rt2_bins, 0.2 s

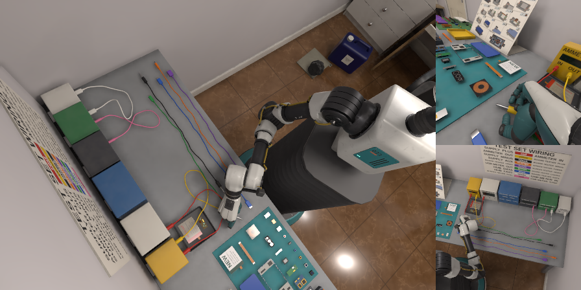R 398 -218 0, -4 42 -91, 99 11 0, 13, tips 18 28 106, 17 67 108, 6 44 74, -11 40 69, -21 40 60. Base. Camera 591 -435 1118, -35 0 -94, -51 84 18

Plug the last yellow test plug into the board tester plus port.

0 129 120 128 128 128 128 221 128 128 128 128 128 128 128 128 128 129 127 127 128 128 128 128 128 128
